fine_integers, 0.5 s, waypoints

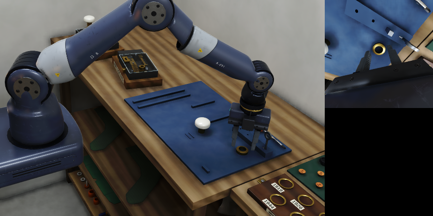R 586 -271 38, 0 0 -100, 72 -70 0, 46. Base. Camera -147 -972 755, 45 72 -53, 87 -50 7
58622,-27116,3784,-28943,-12208,-9,4559,0,0,0

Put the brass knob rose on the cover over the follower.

58636,-27122,2278,-28940,-12205,-10,4559,-19,13,-3
